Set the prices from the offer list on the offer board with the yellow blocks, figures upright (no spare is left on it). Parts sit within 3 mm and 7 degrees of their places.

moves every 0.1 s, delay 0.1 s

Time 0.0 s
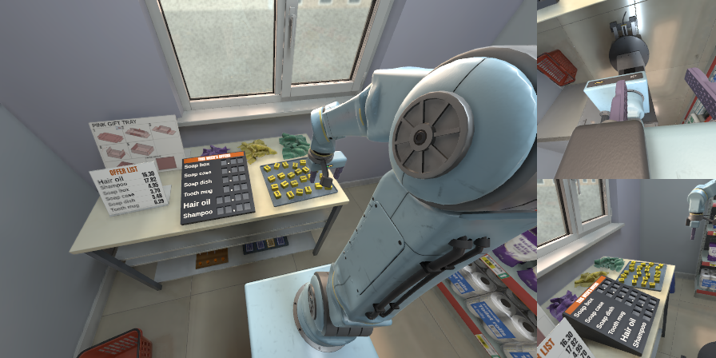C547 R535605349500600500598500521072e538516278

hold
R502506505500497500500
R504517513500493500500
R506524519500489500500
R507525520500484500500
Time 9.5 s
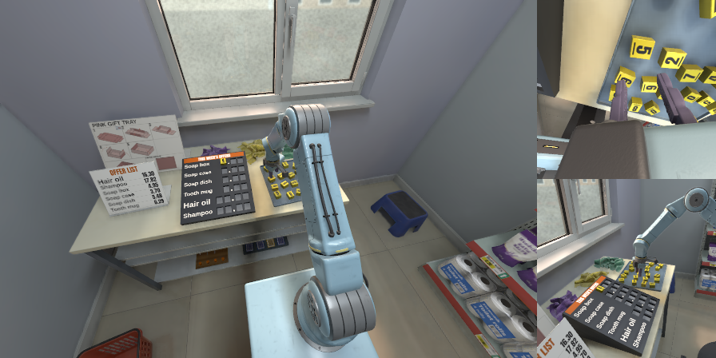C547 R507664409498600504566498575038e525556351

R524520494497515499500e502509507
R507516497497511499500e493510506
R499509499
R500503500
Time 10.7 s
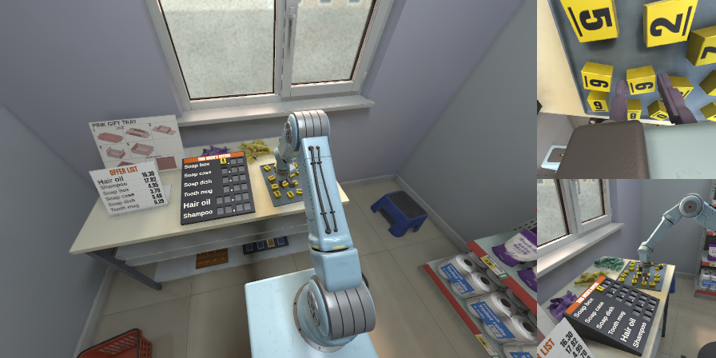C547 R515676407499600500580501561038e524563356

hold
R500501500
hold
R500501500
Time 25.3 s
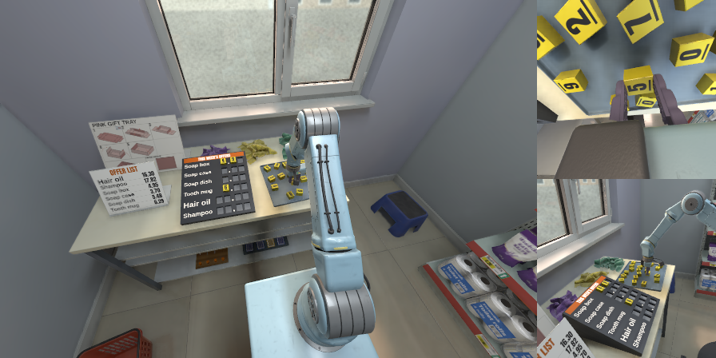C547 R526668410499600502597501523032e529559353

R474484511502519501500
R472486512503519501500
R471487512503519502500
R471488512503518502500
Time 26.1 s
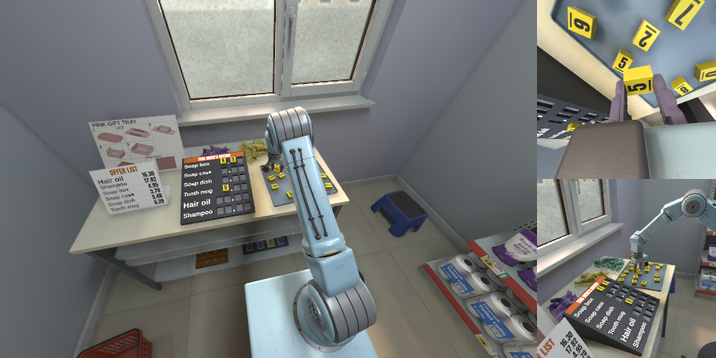C547 R502657420497599510594506467032e510559349

R470490512502518503500
R471491512502519503500
R471490512503519503500
R471490511503518503500
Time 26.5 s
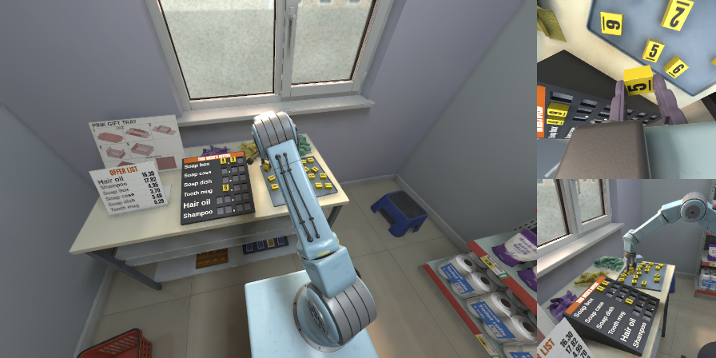C547 R489653425496599514581511442032e501563348

R471490511502518504500
R470491512502518504500
R470491513502518504500
R470491512502518504500
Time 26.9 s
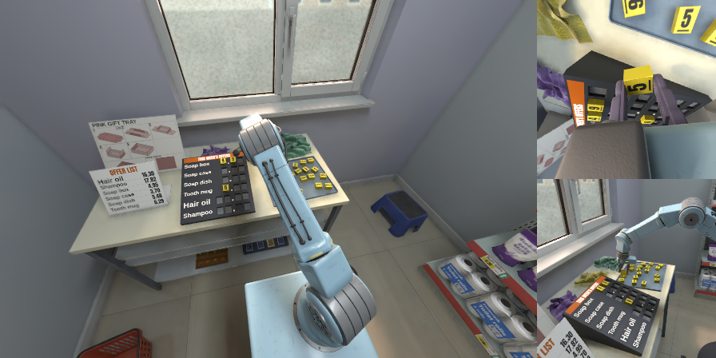C547 R478650429495598517564516425032e495566347

R471492512503518505500
R471494512503519505500
R471497513502519505500
R474502513502517505500
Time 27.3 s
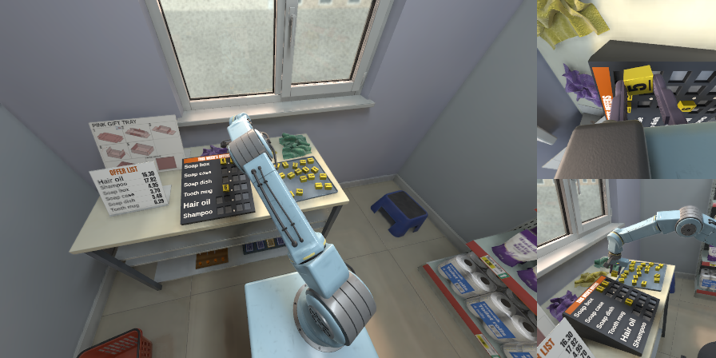C547 R464646435494597522536523409032e486576348

R483508510502514504500
R493511506501510503500
R500509503501505502500
hold
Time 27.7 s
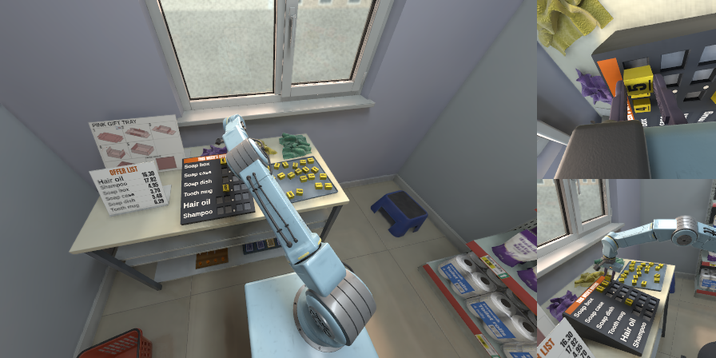C547 R459650438494597525520525405032e484583349

R500500500
hold
hold
R500506501499501500500
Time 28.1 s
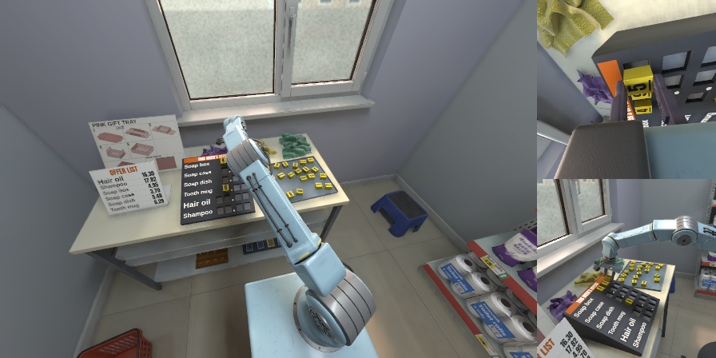C547 R459650438493597525520526405032e484583349

R500511503
R500513504
R500509503500500500510
R499505502500500500506
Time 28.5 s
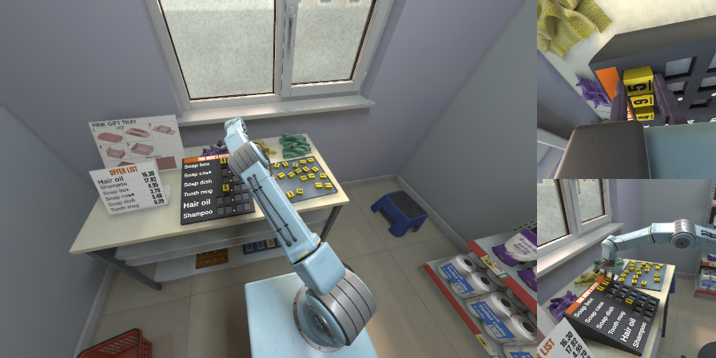C547 R459655440494597524519525405032e484587351

hold
hold
hold
hold
R501488497500496499500
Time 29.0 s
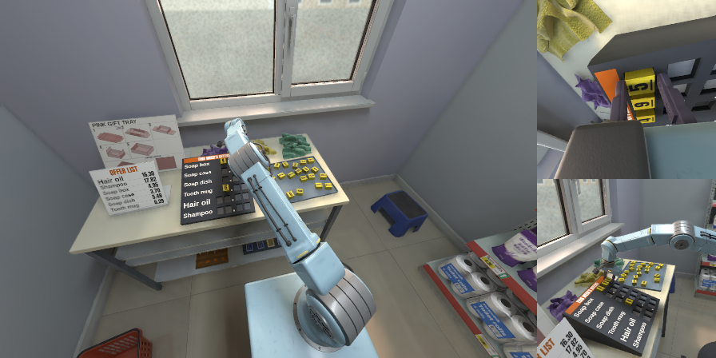C547 R459655440494597524519525405038e484587352

R505479496500491497500
R522481498500486496500
R540494503500483495500
R551502507499482494500
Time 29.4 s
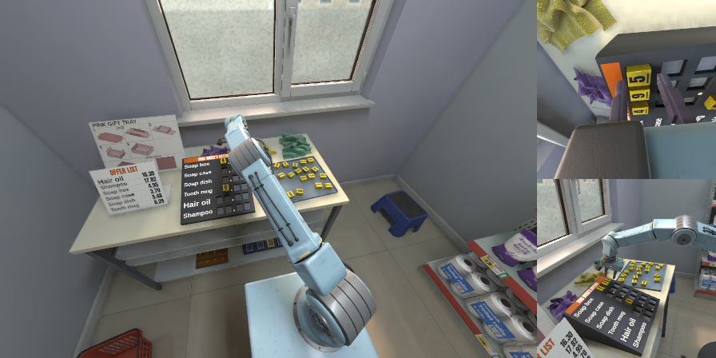C547 R465649439494597523535524409038e489579351

R551507507499482494500
R551510508499481495500
R551511508499481495500
R551511509500481495500
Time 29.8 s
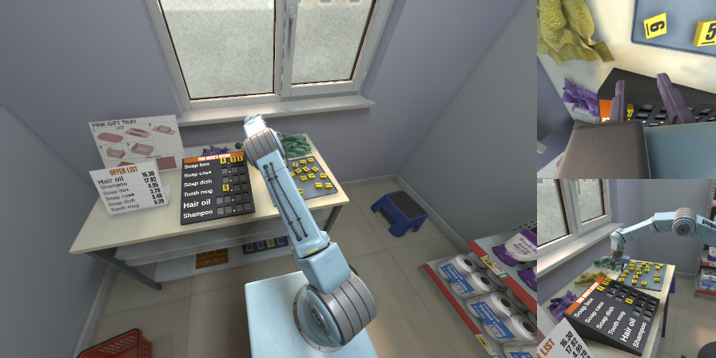C547 R487652443495598521560520423038e502576356

R550511508500482495500
R551510508499482495500
R550511508499481495500
R550512508499481495500
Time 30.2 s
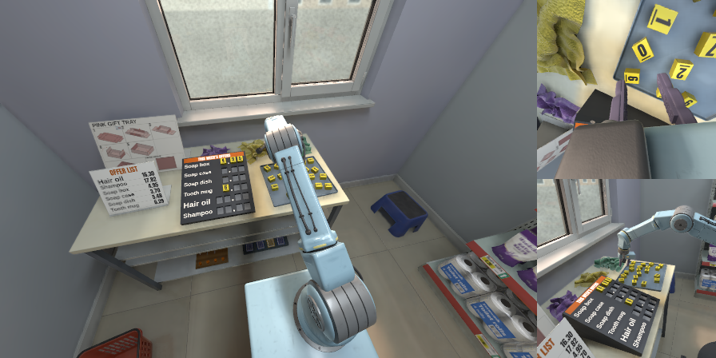C547 R509657446497598520581514443038e515577361

R551512508499481495500
R551513508499481495500
R549514508499481495500
R545517508499481495500
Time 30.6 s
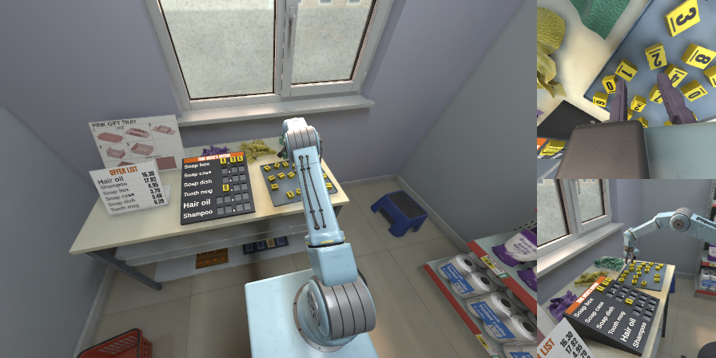C547 R531662450498598518595508468038e530582366

R540520508499482496500
R524519506499485497500
R508516504500490498500
R499509502500494498500
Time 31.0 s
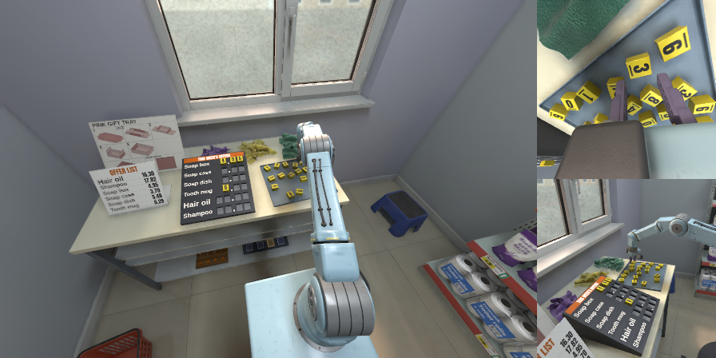C547 R544670453499599517600502492038e538591369

hold
hold
hold
R499505501
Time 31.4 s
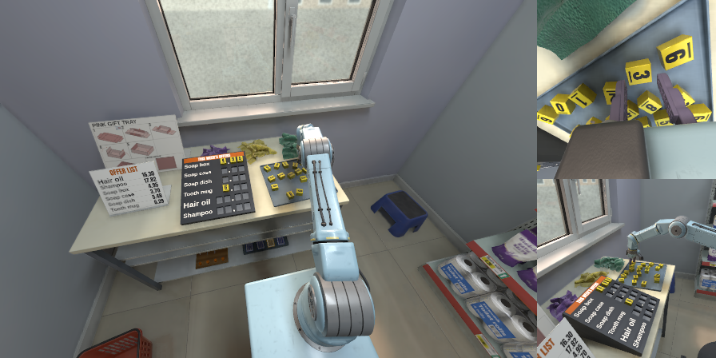C547 R544671453500599517600501495038e538592369

R499511502500501501500
R499512502
R501509502
R500504501
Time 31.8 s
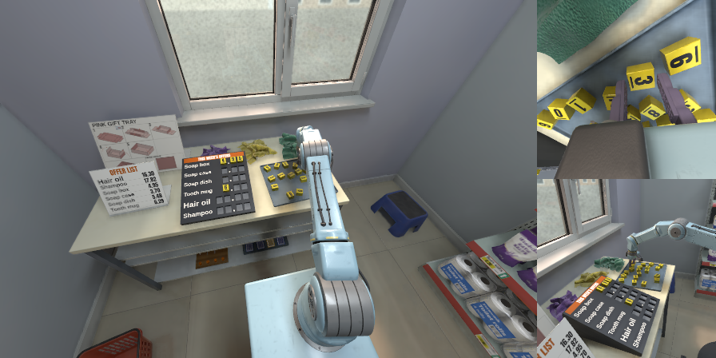C547 R544675454499599516600502495038e538595370

R500503500500500500462
R500502500
hold
R500501500
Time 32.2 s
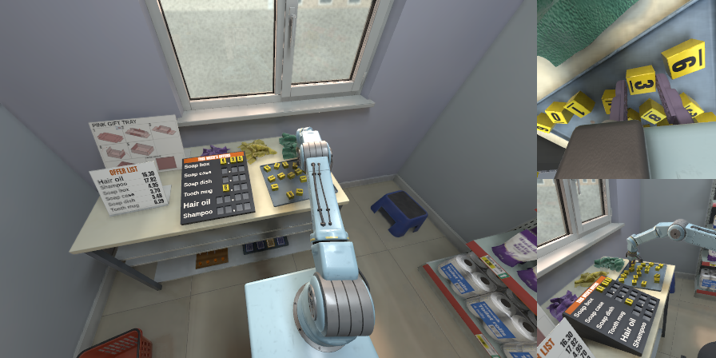C547 R544676454499599517600502495033e538596370

hold
hold
hold
hold
R500487500500496500500
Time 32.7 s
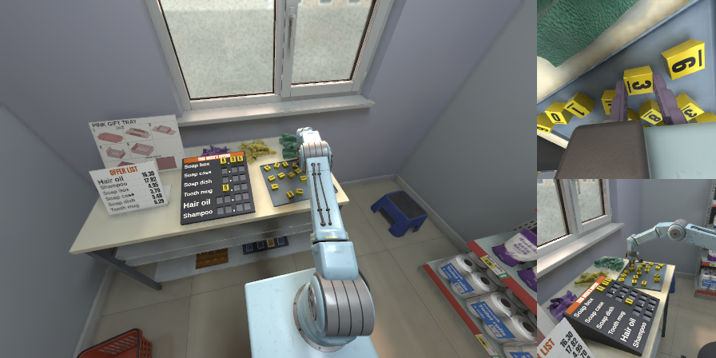C547 R544676454499599517600502495032e538597370

R498474499500491499500
R488468495501487499500
R475472490501483499500
R466478486501481499500
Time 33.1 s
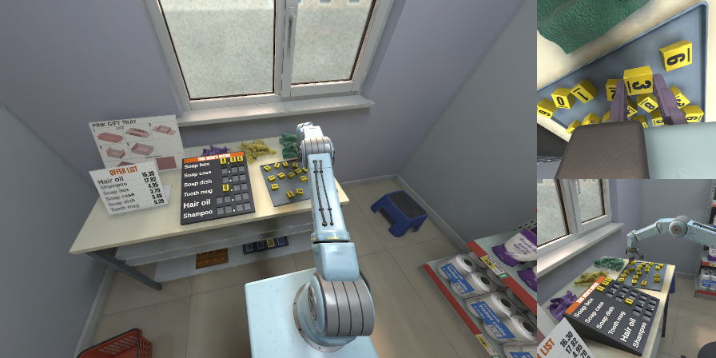C547 R542668453498599517600501506032e538589368

R463484484501481499500
R461489484501482499500
R459491484501482499500
R459492483501481499500
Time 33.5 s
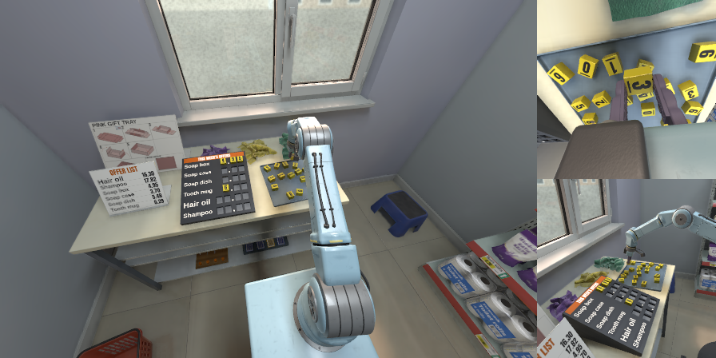C547 R524660446494598518593499537032e530574362

R459493483501481499500
R459493483502482499500
R459493483502481499500
R460493483502481499500
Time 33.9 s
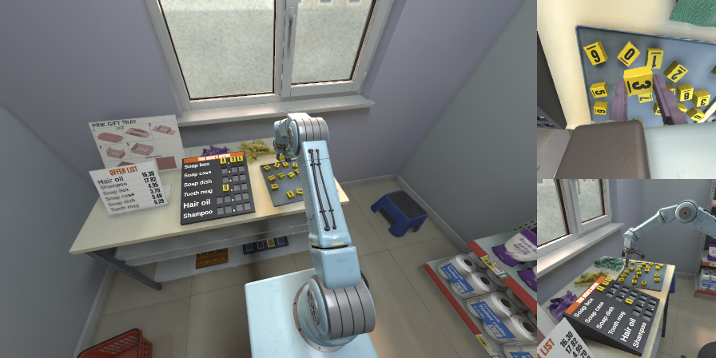C547 R507656438491598519579496562032e524567358

R460493483502482499500
R459493483502482499500
R459493483503482499500
R460494483503482498500
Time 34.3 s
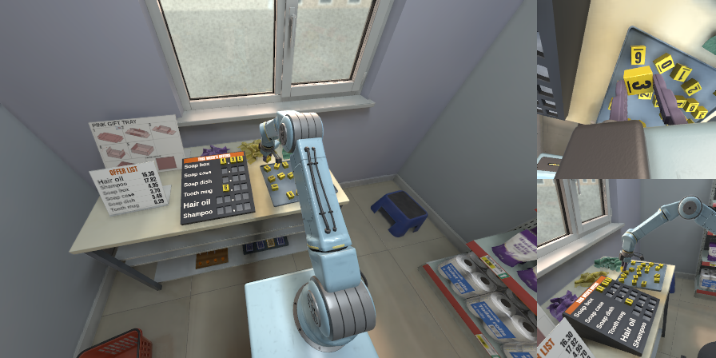C547 R489653431487597519559492581032e518563354

R459493483503482498500e481493490
R459493483503481499500e482494491
R459493483503481499500
R459493483503482499500
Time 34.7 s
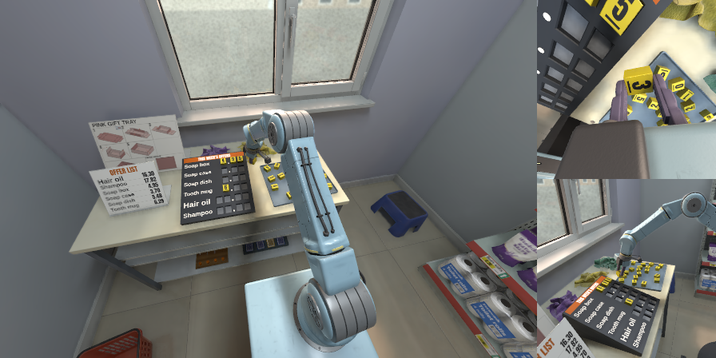C547 R474651424484597519537487592032e512560351

R459494483504482499500
R459496484504482498500
R459499485504482498500
R460506487504482499500
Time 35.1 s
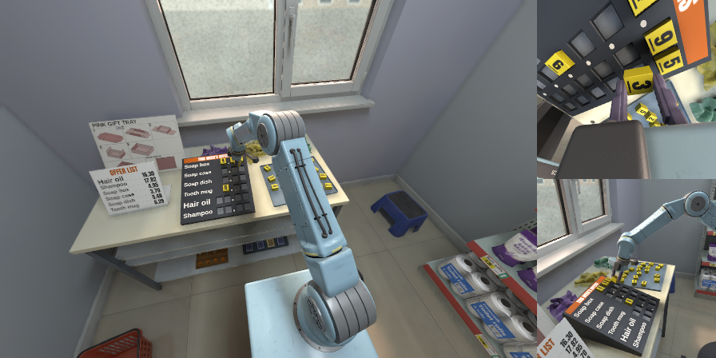C547 R454648416481596520507481598032e503560347

R465513490504482499500
R478517497504485499500
R492515502503490499500
R500509503501495500500
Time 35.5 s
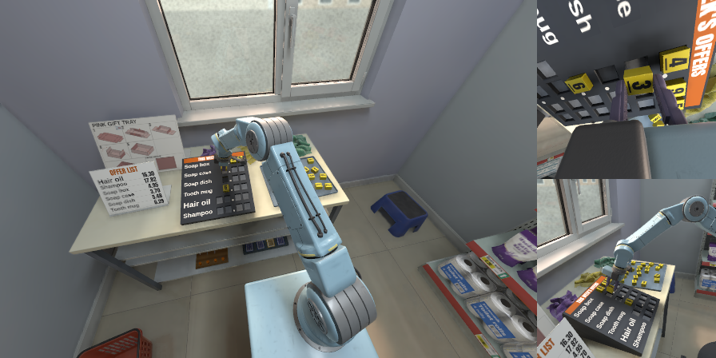C547 R442653412478595521485476596032e499564348

hold
R500500500500500500500
hold
R500501500
R501506501
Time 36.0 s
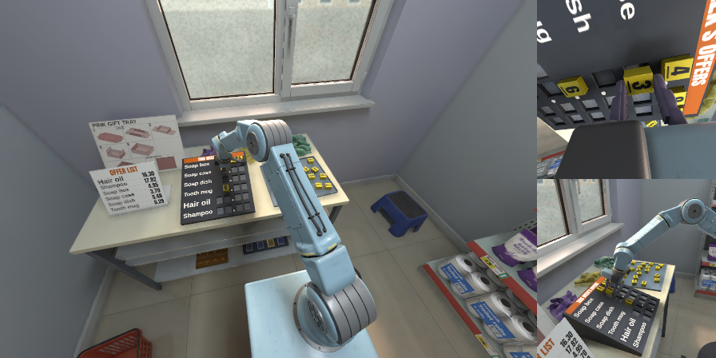C547 R441655413477595521480475595032e499566349

R500510502499500499500
R500511502
R499509502500499500510
R500506501500500500506
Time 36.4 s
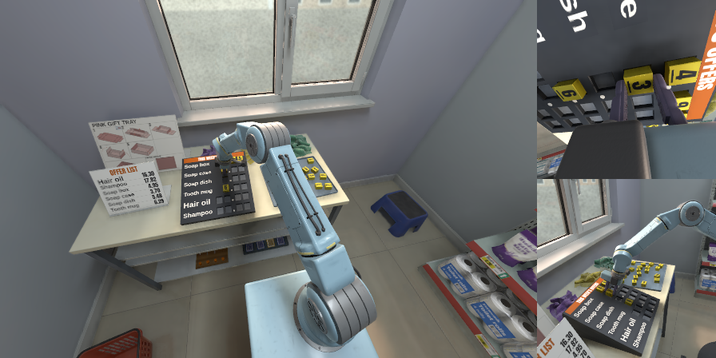C547 R442658414478595520480476595032e499568350

R500502500500500500500
hold
hold
hold
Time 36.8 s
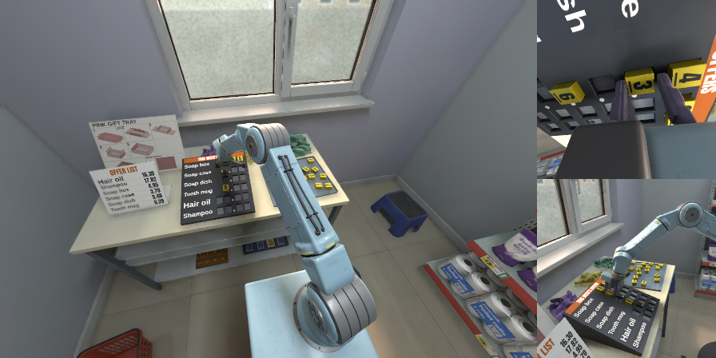C547 R441660414478595520480475595038e499569351

R503489497499504500500
R509480495497508500500
R524481497495513500500
R540492502493516500500
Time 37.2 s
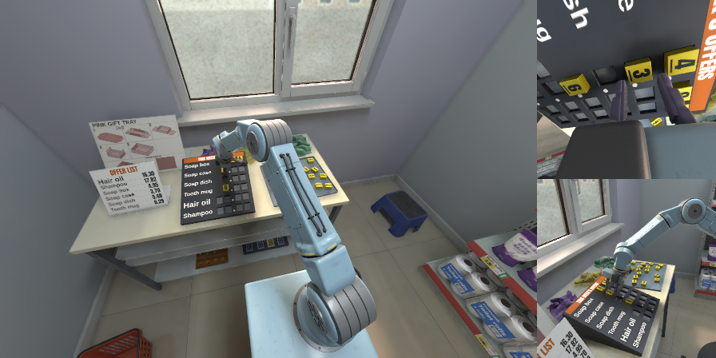C547 R446654413480596518490479597038e501564349

R548499505493517500500
R549504506494517499500
R549507506494518499500
R549508506494518499500
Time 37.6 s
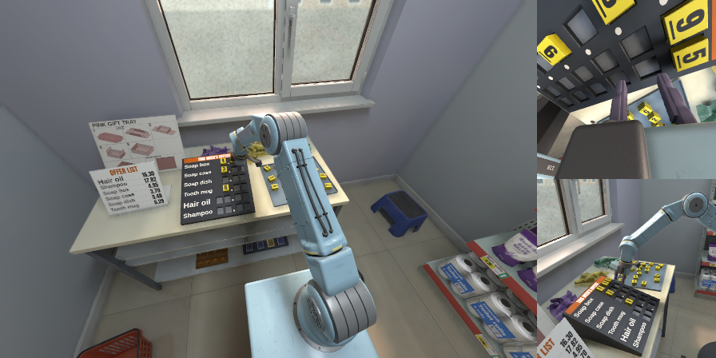C547 R464654415484598514513488598038e508561350

R549508507494517499500
R549508507494517498500
R549508507495518498500
R548508506495517498500
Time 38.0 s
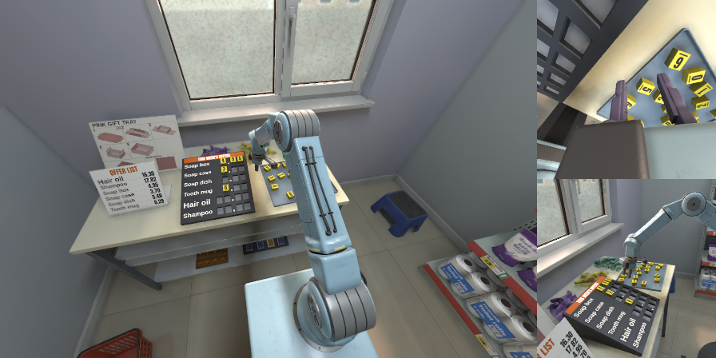C547 R486658418489599509538496592038e516560352

R548508506495517498500
R549508507496518498500
R549509507496518497500
R548511506496518497500
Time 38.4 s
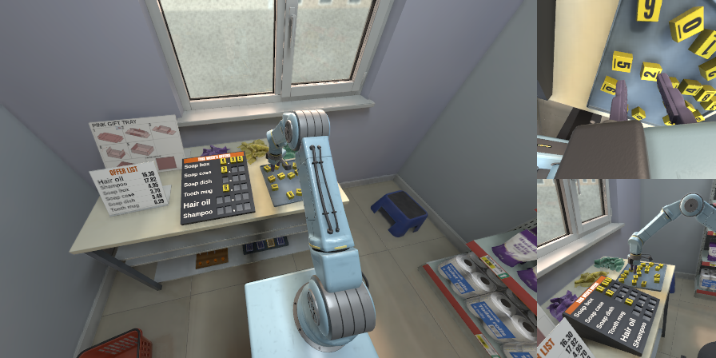C547 R507661421494600505561500579038e524562355

R545515506496517497500
R541518505497516497500
R524518504498510498500
R508515501
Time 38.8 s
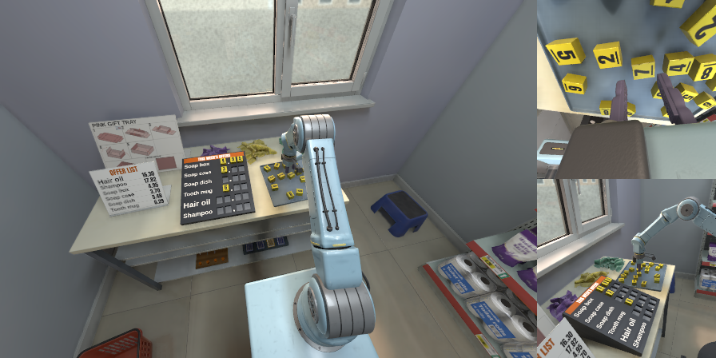C547 R525668423499600500579501562038e530567358

R500509500
R500504500500500500500
hold
hold
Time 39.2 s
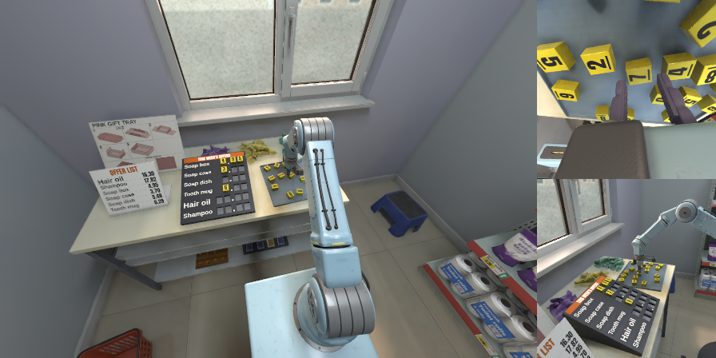C547 R526672424499600499579501561038e531570360

R499505500
R499510500
R499511500
R500508500
R500505500
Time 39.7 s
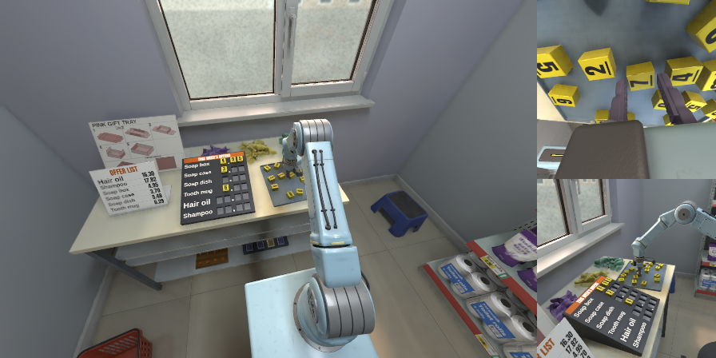C547 R525675424499600499579501561038e530572362

R500503500500500500462
hold
R500501500
hold
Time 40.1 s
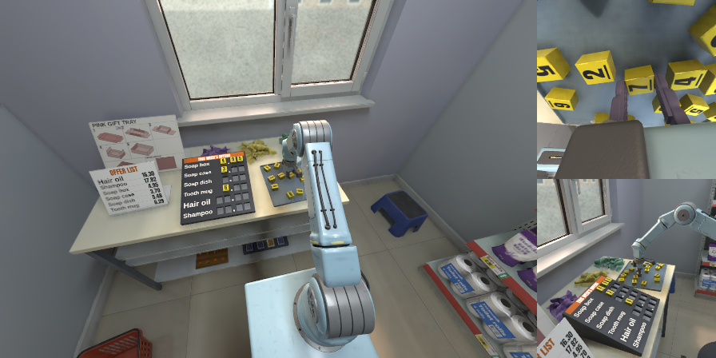C547 R525676424499600500579501561033e530573362

hold
hold
hold
R500487500501504500500
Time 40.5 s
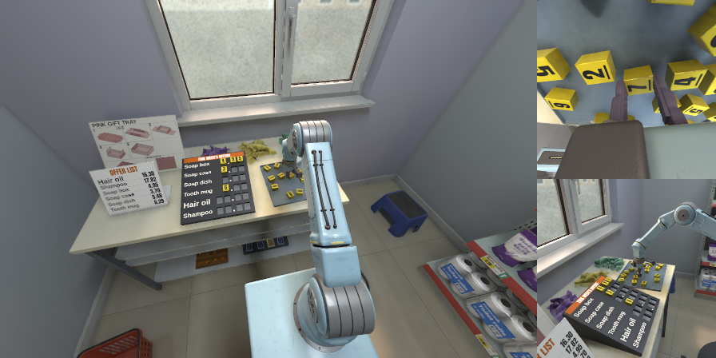C547 R525676424499600500579501561032e530573362

R499475500501509500500
R491473500502514500500
R483481500502517501500
R477486500502518501500
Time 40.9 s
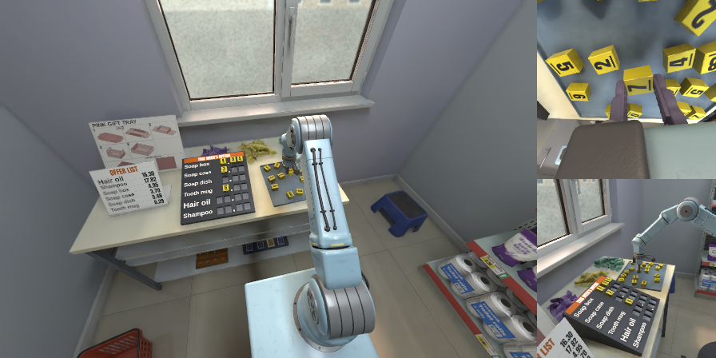C547 R522667423499600502589500545032e527566358

R476489499502519501500
R474491500502519501500
R474491500502519502500
R474491500502519502500
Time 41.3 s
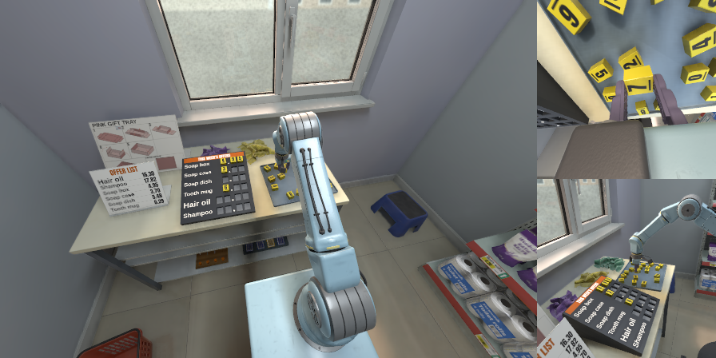C547 R511662423498600505598501518032e518564355

R474492500502519502500
R474493500502519502500
R474493499502519502500
R473493499502519502500
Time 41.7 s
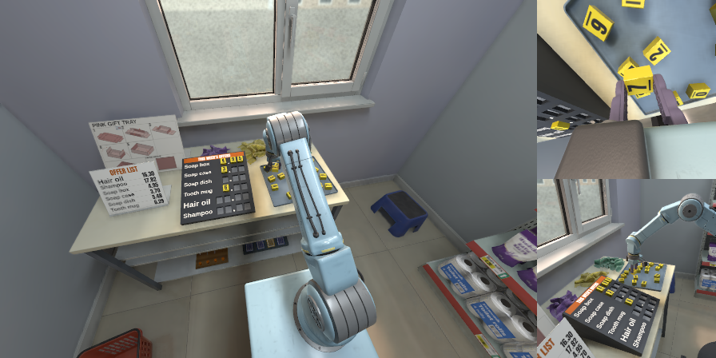C547 R501660423497600508600504492032e511563352

R474493500502518503500
R474493500502518503500
R474493500502518503500
R473493500502519503500
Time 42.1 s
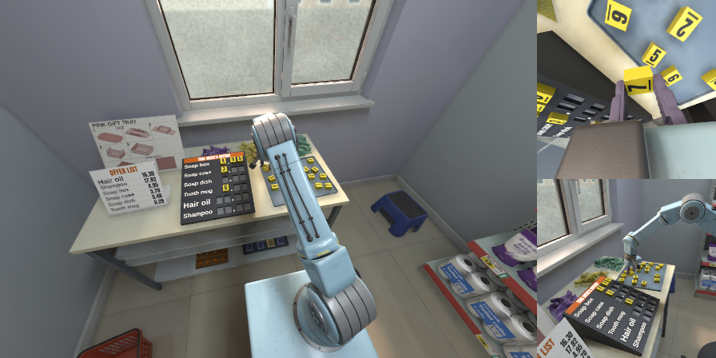C547 R488656423496599512592508462032e500563348

R474493500502519503500
R474493499502519504500
R474493499502518504500
R474493500502518504500e478505490
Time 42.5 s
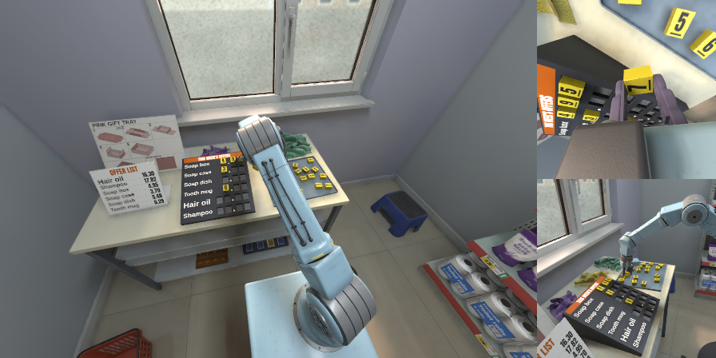C547 R477653422495599516577514438032e492564344

R473494500502518504500
R473494500502519504500
R474494500501519504500
R474495500501518504500
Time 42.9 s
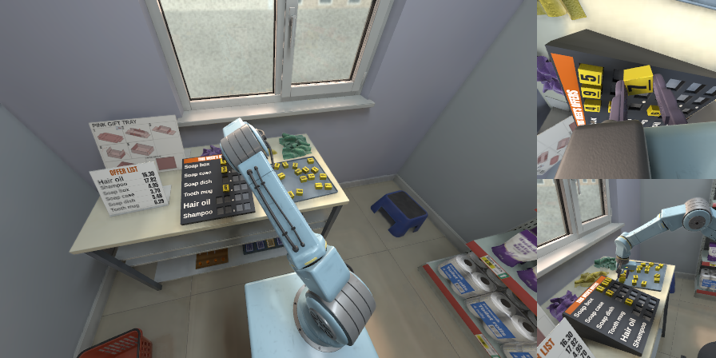C547 R465651422495598520555519419032e483567340

R473496500502518505500
R474499501502518505500
R476503502501518505500
R485509503501514504500
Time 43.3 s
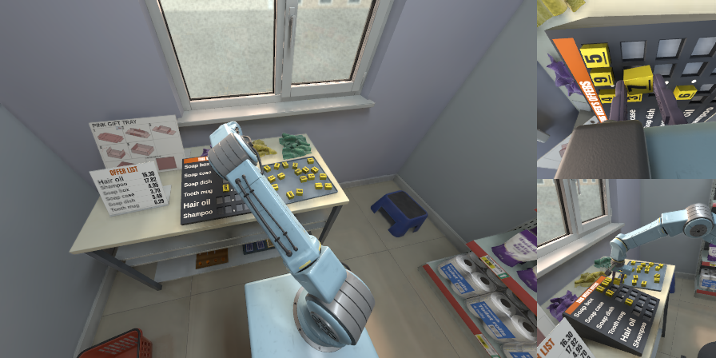C547 R456650423494597523533523409032e477570337

R494512503501510503500
R500509503501506502500
hold
hold
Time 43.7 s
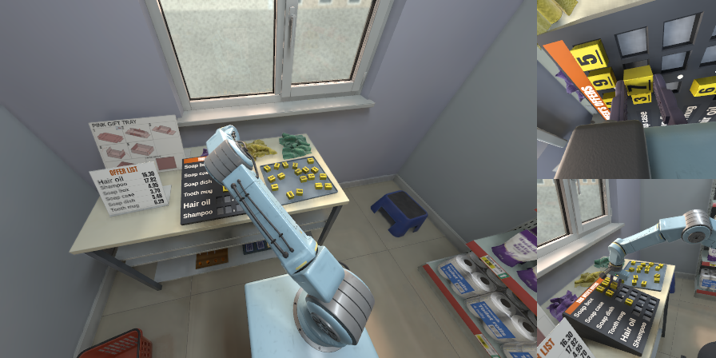C547 R453654424493597525519525405032e474575337

hold
R500505502
R500511503499499500500
R500512504
R500509503500500500510
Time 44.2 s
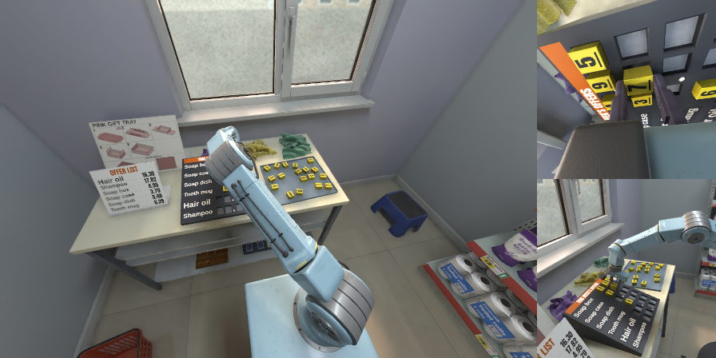C547 R453657424493597524520525405032e474578339

R500505502500500500506
hold
R500500500
hold
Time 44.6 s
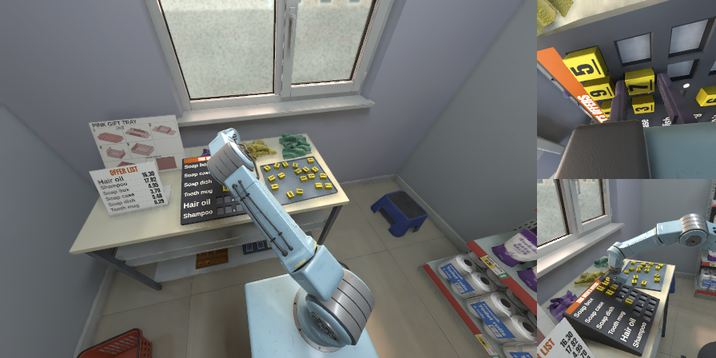C547 R453659425493597524520524405038e474579340

hold
hold
R501489498
R505479497500500500503
R521480499499497499500
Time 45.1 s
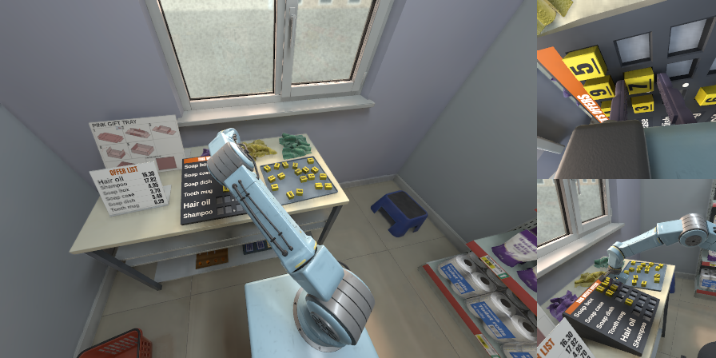C547 R453655425493597524520525405038e475575338

R539491503497495498500
R549499507496494498500
R550504508497493498500
R551508509497493497500
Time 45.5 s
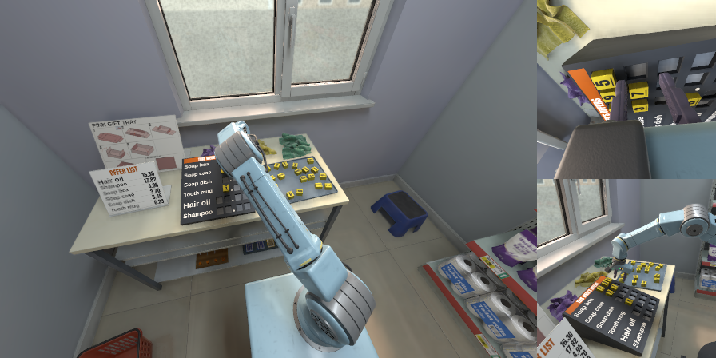C547 R469652426494598520528520406041e485570343

R551508509496494497500
R550508510496494498500
R549508509497493498500
R550508509497493498500
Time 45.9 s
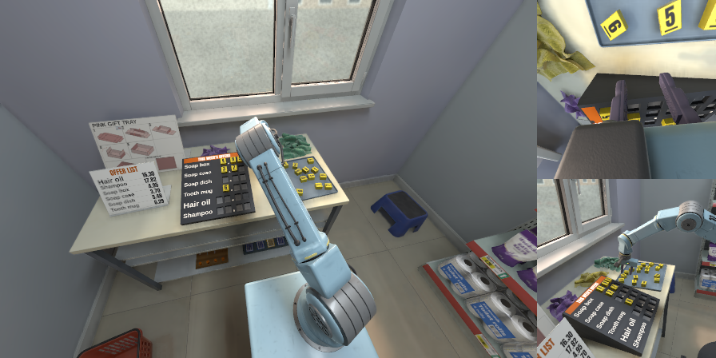C547 R491655431495599514538515409041e497570351

R550508509496493498500
R551509510496494499500
R550509509496494499500
R549508509497493498500
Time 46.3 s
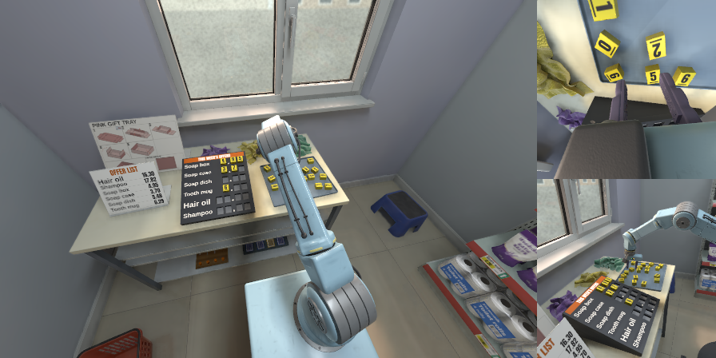C547 R510659434496599509546510412041e507572356

R550508509497493498500
R549510509496493499500
R549511509496493499500
R546515508497493499500
